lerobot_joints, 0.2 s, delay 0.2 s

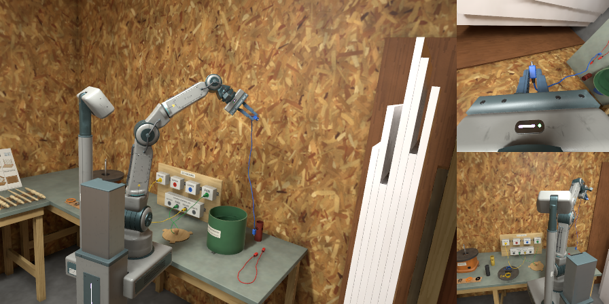R joints -8 -2 -56 58 -19 69 104, 316 -411 748, 30 -77 -56, -26 50 -83, 14. Torso joints 479. Base. Camera -1053 -821 892, 91 34 -22, 37 -93 8
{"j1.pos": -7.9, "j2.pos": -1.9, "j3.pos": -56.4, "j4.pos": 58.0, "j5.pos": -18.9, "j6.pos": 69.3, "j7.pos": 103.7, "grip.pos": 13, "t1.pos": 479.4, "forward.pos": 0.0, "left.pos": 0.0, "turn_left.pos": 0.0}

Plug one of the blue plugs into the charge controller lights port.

{"j1.pos": -7.9, "j2.pos": -1.9, "j3.pos": -56.4, "j4.pos": 58.0, "j5.pos": -18.9, "j6.pos": 69.3, "j7.pos": 103.7, "grip.pos": 0, "t1.pos": 479.4, "forward.pos": 0.0, "left.pos": 0.0, "turn_left.pos": 0.0}
